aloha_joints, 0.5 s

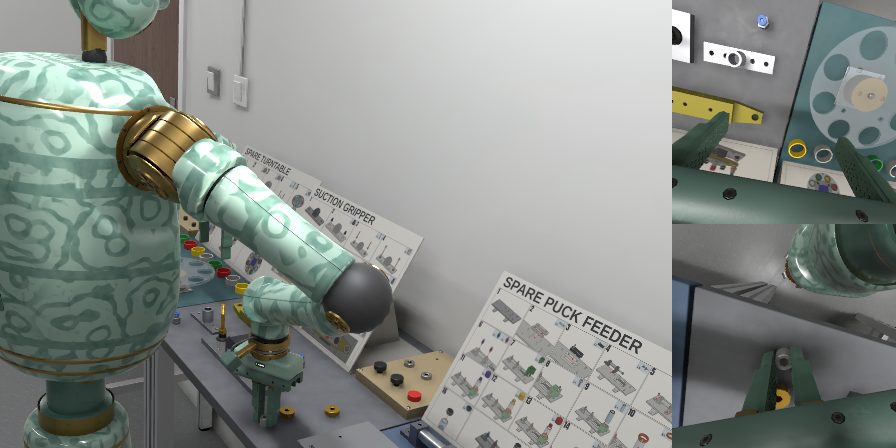R joints 45 58 -97 127 62 -84 85, 231 -232 17, 0 0 -100, -34 94 0, 15. L joints 96 46 -118 105 105 -75 71, 436 241 147, 0 0 -100, 18 98 0, 110. Torso joints 407. Base. Camera -520 -1181 741, 65 70 -30, 75 -66 7
[1.684, 0.810, -2.061, 1.836, 1.839, -1.313, 1.233, 1.00, 0.789, 1.006, -1.689, 2.217, 1.082, -1.474, 1.480, 0.14, 0.407, 0.000, 0.000, 0.000]

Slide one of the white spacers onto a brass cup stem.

[1.684, 0.811, -2.061, 1.835, 1.839, -1.313, 1.231, 1.00, 0.867, 0.907, -1.655, 2.278, 1.244, -1.661, 1.652, 0.10, 0.407, 0.000, 0.000, 0.000]
